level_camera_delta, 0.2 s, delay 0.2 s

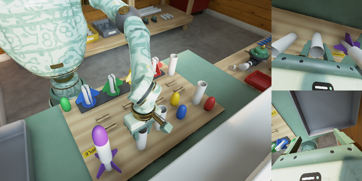R -475 371 253, 0 100 0, -90 0 -43, 110. L 25 515 296, 0 100 0, -83 0 -55, 39. Base. Camera 620, 1 71 70, 100 -1 0

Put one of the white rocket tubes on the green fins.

R500500500 L500479500500500500490 B500500500
